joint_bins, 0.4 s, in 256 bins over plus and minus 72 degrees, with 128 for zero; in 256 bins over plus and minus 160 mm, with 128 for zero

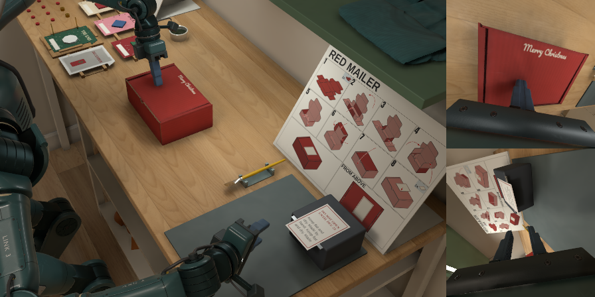R joints 139 115 -126 92 -58 51 -138, 434 -557 112, 86 34 -38, -40 -2 -92, 32. L joints 106 24 -105 82 -63 70 -130, 512 41 92, -2 -30 -95, -4 -95 31, 0. Torso joints 266. Base. Camera 16 -1075 965, 39 61 -68, 84 -54 0

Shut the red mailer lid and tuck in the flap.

139 112 104 104 152 123 109 74 128 128 128 128 128 128 128 0 128 128 128 128
